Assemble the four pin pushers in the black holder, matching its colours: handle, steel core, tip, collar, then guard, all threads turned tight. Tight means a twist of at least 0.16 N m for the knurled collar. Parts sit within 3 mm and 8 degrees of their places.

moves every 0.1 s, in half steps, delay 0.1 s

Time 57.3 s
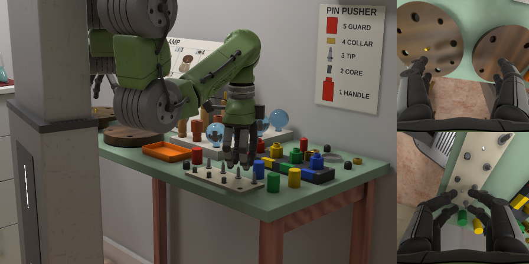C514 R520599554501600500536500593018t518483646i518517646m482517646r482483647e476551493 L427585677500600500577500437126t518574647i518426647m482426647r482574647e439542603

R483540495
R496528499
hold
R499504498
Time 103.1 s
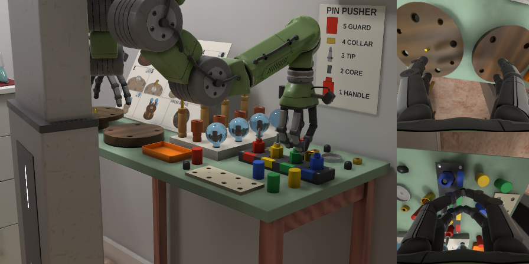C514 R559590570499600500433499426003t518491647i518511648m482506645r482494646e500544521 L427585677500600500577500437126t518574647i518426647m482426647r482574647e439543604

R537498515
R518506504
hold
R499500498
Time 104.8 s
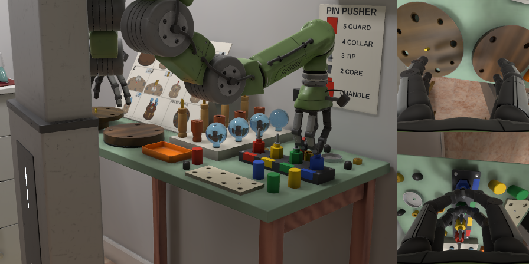C514 R566593573500600500433500426003t518491647i518510647m482506645r482494646e507544526 L427585677500600500577500437126t518574647i518426647m482426647r482574647e439543604

hold
hold
hold
hold
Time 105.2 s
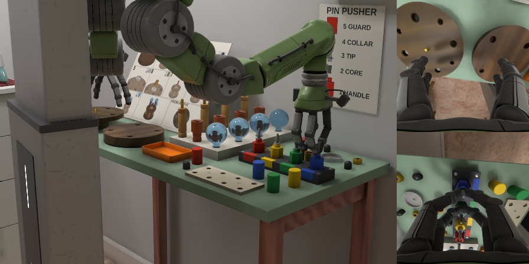C514 R566593573500600500433500426003t518491647i518510647m482506645r482494646e507544526 L427585677500600500577500437126t518574647i518426647m482426647r482574647e439543604

hold
hold
R499500496500498500500t500508497i500487494m500492496r500509496
R497500497500494500500t500503499i500495498m500497499r500503499
Rt500499500i500501500m500501500r500499500
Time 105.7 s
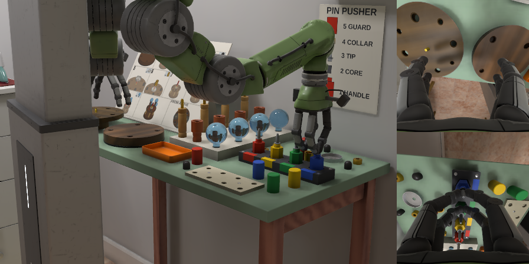C514 R566593573500600500434500425004t518491647i518510647m482506645r482494646e507544526 L427585677500600500577500437126t518574647i518426647m482426647r482574647e439543604

R499500498t500499500m500501500r500499500
Rt500498500i500502500m500502500r500498500
R499496498t500498500i500503500m500502500r500498500
R499490498502504499500t500495499i500506500m500505500r500494500
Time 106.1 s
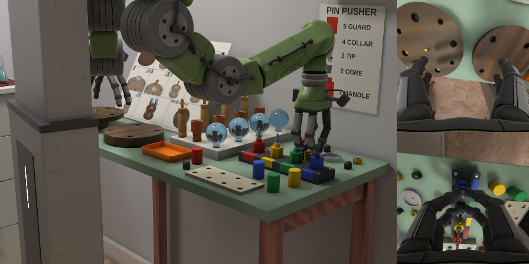C514 R566593573500600500435500424008t518489647i518512647m482508646r482492646e507544526 L427585677500600500577500437126t518574647i518426647m482426647r482574647e439543604

R500482500502506499500t500495499m500507500r500493500
R501470504i500502499r500494500
R501464510501498502500m500504501
R504470530501496504500t500494500i500505499m500508501r500492501
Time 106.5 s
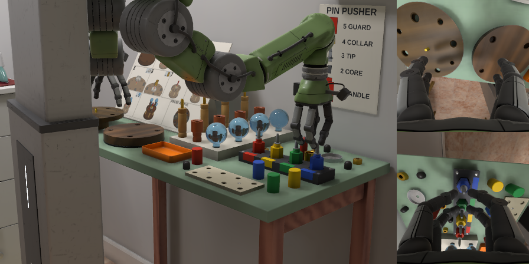C514 R566588574500600500433500426017t518484646i518517647m482514646r482486646e507543526 L427585677500600500577500437126t518574647i518426647m482426647r482574647e439543604

R508480552503494503500t500493500i500507500m500509501r500491501
R513494574503490503500m500507500
R516504588504488505500r500496500
R516508594506486506500
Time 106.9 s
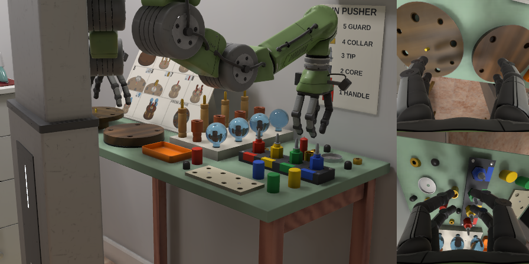C514 R569585587497600502438499422030t518477646i518523647m482523647r482477647e514539534 L427585677500600500577500437126t518574647i518426647m482426647r482574647e439543604

R516510594506486506500
R515512592506486504500
R515516586508486504500
R513528572508488504500
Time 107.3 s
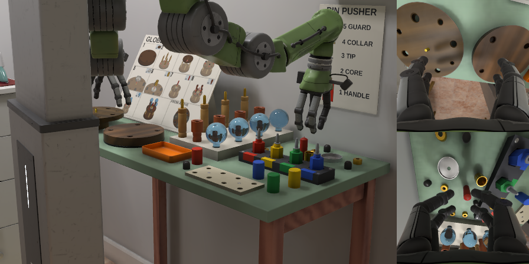C514 R572588608491600504447499415031t518477646i518523647m482523646r482476647e524535548 L427585677500600500577500437126t518574647i518426647m482426647r482574647e439543604

R509542556505490502500
R507552538505492502500
R505554521505494502500
R503544508505496502500
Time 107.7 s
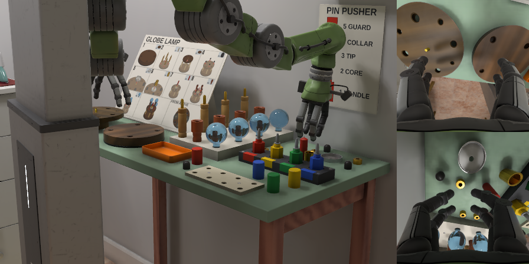C514 R574598619488599505453499412031t518477646i518523647m482523646r482476647e530531558 L427585677500600500577500437126t518574647i518426647m482426647r482574647e439543603

R500528500
R499512496
hold
hold
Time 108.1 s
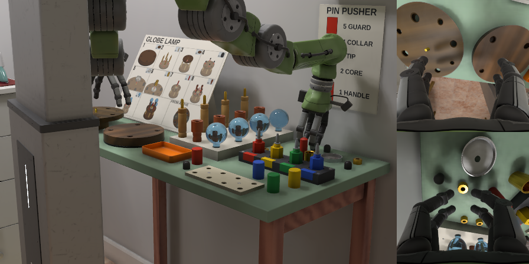C514 R574603620487599507454500411031t518477646i518523647m482523646r482476647e531531559 L427585677500600500578500437126t518574647i518426647m482426647r482574647e439543603

hold
R499502498
R499508498
R499514496
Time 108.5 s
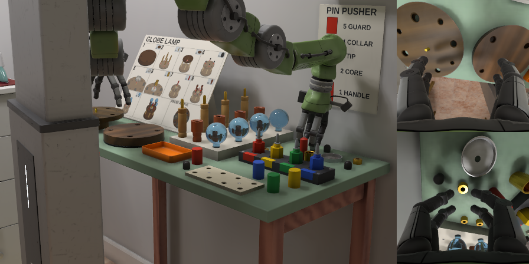C514 R574604620487599507454500411031t518477646i518523647m482523646r482476647e531532559 L427585677500600500578500437126t518574647i518426647m482426647r482574647e439543604

R499518496
R499516496
R499510496t500502500i500497500m500498500r500503500
R499504498t500508500i500491500m500492500r500509500
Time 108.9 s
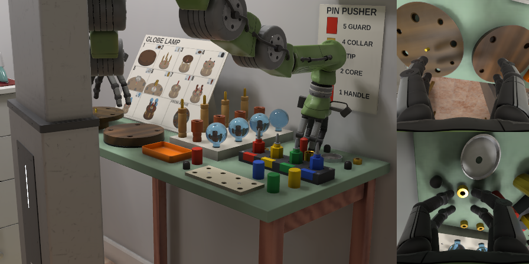C514 R574607620487599507454500411031t518477646i518523647m482523646r482476647e532532559 L427585677500600500577500437126t518574647i518426647m482426647r482574647e439543604

R499504498t500507500i500494500m500494500r500506500
Rt500505499i500492498m500493498r500507498
Rt500509496i500484494m500486494r500514494
Rt500514494i500476490m500479491r500521491
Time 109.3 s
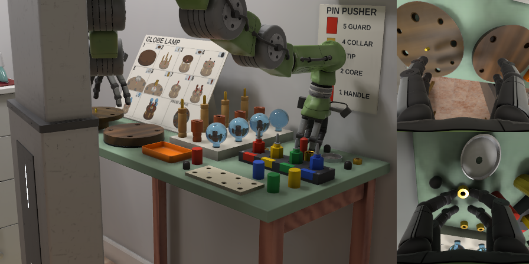C514 R574608620487599507454500411020t518483646i518519646m482516645r482485646e532532559 L427585677500600500577500437126t518574647i518426647m482426647r482574647e439543604

Rt500514494r500517492
Rt500515494i500477491r500511495
hold
hold
R499492496500496500500
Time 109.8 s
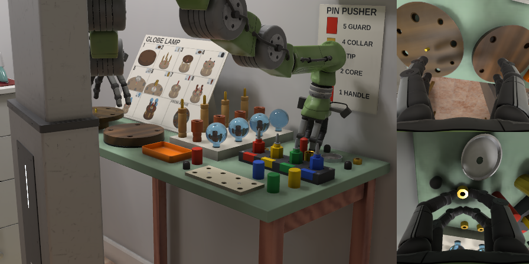C514 R574608620487599507454500411017t518484646i518517646m482506642r482494642e532532559 L427585677500600500577500437126t518574647i518426647m482426647r482574647e439543604

R498482494500492500500
R497462492501480502500t500513495i500481493m500493498r500507497
R493448486501466502500t500508497i500488496m500499500r500501500
R489436474500450500500i500489497m500500501r500500501
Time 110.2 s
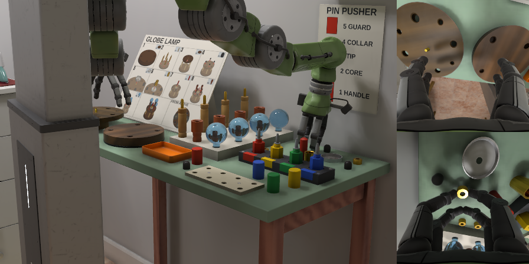C514 R574604620486599506461500408017t518484646i518517646m482506642r482494642e531531559 L427585677500600500577500437126t518574647i518426647m482426647r482574647e439543604

R482432462500438500500t500509497i500486495m500498499r500503499
R476440449498432501500t500511496i500483493m500495497r500506497
R471454436498428501500t500512495i500481492m500492496r500508496
R470470426498424501500t500514494i500479491m500491496r500509495
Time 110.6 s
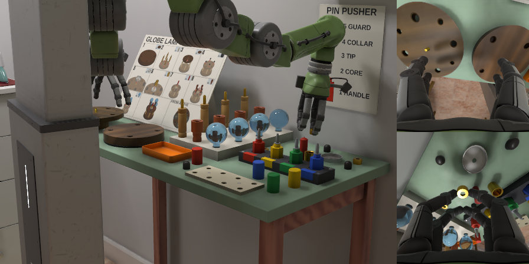C514 R571590612486599500504501400018t518483646i518517647m482507643r482494643e528530555 L427585677500600500578500437126t518574647i518426647m482426647r482574647e439543604

R466480416498418501500t500516494i500477490m500489495r500511495
R464484411498416501500
R466486410498416501500r500511495
R468490416496426501500
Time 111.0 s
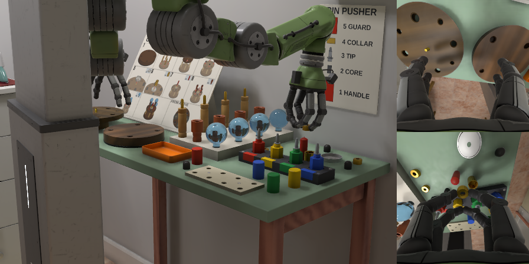C514 R564585595489599492559500420017t518484646i518517646m482506642r482494642e518530543 L427585677500600500577500437126t518574647i518426647m482426647r482574647e439543604

R470496426496440501500
R479506446499458503500e468484463 Le500502500
R487516464498474501500
R493520481498488501500t500513495i500480492m500493497r500508497
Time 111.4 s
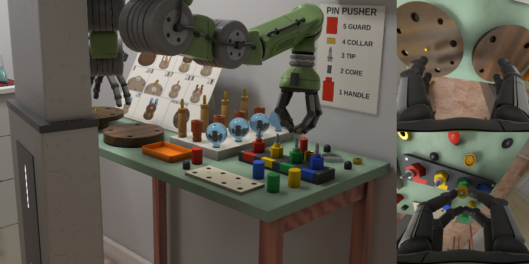C514 R558584580493599488589500454017t518484646i518517646m482506642r482495642e509527532 L427585677500600500577500437126t518574647i518426647m482426647r482574647e439543604

R497520492t500508497i500487496m500499500r500501500
R499510498t500506498i500490497m500501501r500499501
Rr500499500
Ri500489496
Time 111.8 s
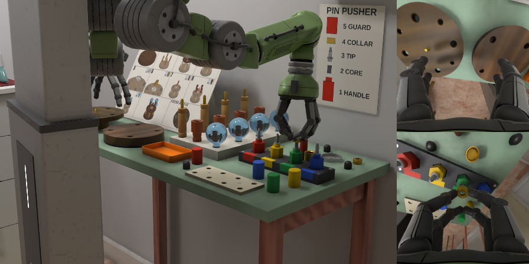C514 R557588577494599487591500459018t518484646i518517647m482507643r482493643e507528530 L427585677500600500577500437126t518574647i518426647m482426647r482574647e439543604

hold
hold
R499502496
R499504496
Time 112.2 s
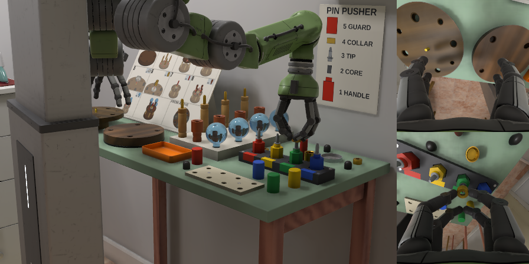C514 R557588577494599487591500459018t518483647i518517647m482507643r482492643e507528530 L427585677500600500578500437126t518574647i518426647m482426647r482574647e439543604

R499506496
R499508496
R499508496
R499508498
